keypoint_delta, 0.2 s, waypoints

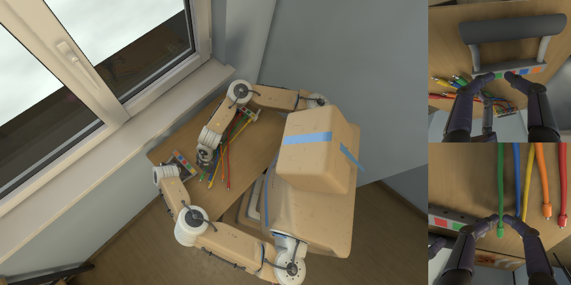R -68 1028 297, -8 99 -13, 89 1 -46, 4, tips 0 -9 147, 0 12 147. L -173 1004 295, 19 91 37, -68 -15 72, 16, tips 0 16 146, 0 -16 147. Base. Camera 1061, -2 92 40, 100 2 0

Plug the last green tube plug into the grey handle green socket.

R513507497505501498497500503t500536475i500451461 L500500500497500504503501497t500501500i500500500 B500500500
